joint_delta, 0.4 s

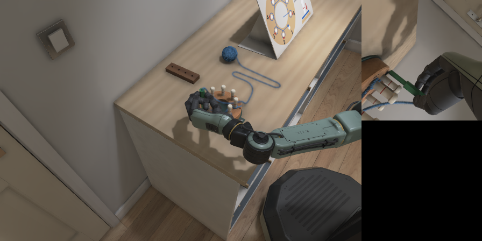R joints -68 5 91 -83 -63 -12, 495 364 920, 85 -53 0, 52 85 -9, 12, tips 20 40 148, 31 72 149, 8 70 150, -13 51 68. Torso joints 643. Base. Camera 34 712 1539, 54 -30 -79, -58 -81 -9

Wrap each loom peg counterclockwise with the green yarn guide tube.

R465471545503465486488t502518494i499493498m499491496r500499500 B500500500
